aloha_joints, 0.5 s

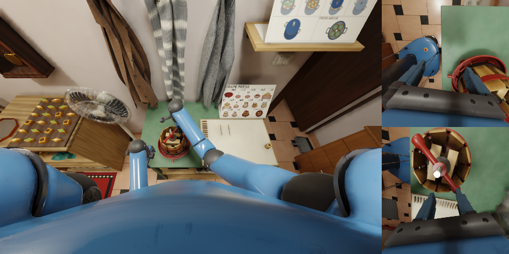R joints -35 26 77 0 -103 102, 500 78 253, 1 0 -100, 92 39 0, 48. L joints 11 -18 117 0 -98 -110, 318 260 175, 1 0 -100, 99 -17 1, 94. Torso joints 842. Base. Head 0 61. Camera 96 1 990, 49 0 -87, 0 -100 0
[0.186, -0.322, 2.034, 0.003, -1.706, -1.928, 1.00, -0.611, 0.460, 1.349, -0.004, -1.805, 1.775, 0.52, 0.842, 0.000, 0.000, 0.000, 0.001, 1.060]

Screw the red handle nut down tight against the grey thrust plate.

[0.188, -0.322, 2.034, 0.003, -1.706, -1.930, 1.00, -0.458, 0.429, 1.387, -0.006, -1.814, 1.621, 0.52, 0.842, 0.000, 0.000, 0.000, 0.000, 1.060]
